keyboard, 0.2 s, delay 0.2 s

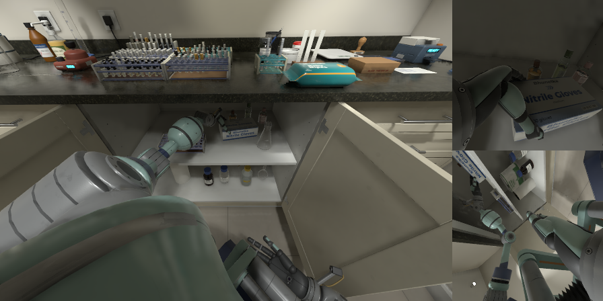R 105 498 117, -66 -72 22, -53 65 54, 29, tips 55 104 74, 27 143 97, 4 154 102, -18 145 97. L 1 499 756, 64 75 15, 22 1 -98, 96, tips 15 20 118, 22 -112 121, 4 -112 122, -12 -118 115. Head 45 42. Camera 557, -1 68 74, 100 1 0

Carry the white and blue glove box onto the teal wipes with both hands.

L> d4 s20 q8 ring 0 1 1
